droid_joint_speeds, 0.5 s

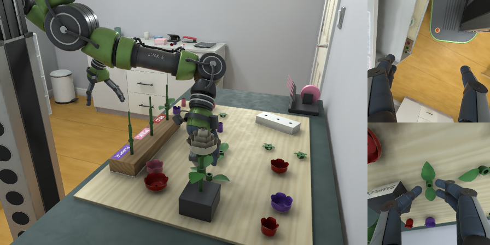R joints 1 15 63 -38 -94 -53, 539 -306 895, 14 -9 -99, 52 85 0, 26, tips 0 -22 145, 12 21 147, -12 21 147. L joints -1 -39 108 0 -100 1, 141 220 868, 15 0 -99, -99 0 -15, 126, tips 0 75 145, 12 -74 147, -12 -74 147. Torso joints 831. Base. Camera 489 -948 1308, -1 91 -42, 100 1 0

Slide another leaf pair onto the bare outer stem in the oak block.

[0.00, 0.05, -0.22, -0.01, 0.15, 0.12, 0.87, 0.000, 0.010, 0.000, 0.000, -0.010, 0.000, 0.000, -0.010, 0.000, 0.00, 0.00, 0.00, 0.00, 0.00, 0.00, 0.00, 0.000, 0.000, 0.000, 0.000, 0.000, 0.000, 0.000, 0.000, 0.000, 0.000, 0.000, 0.000, 0.000]
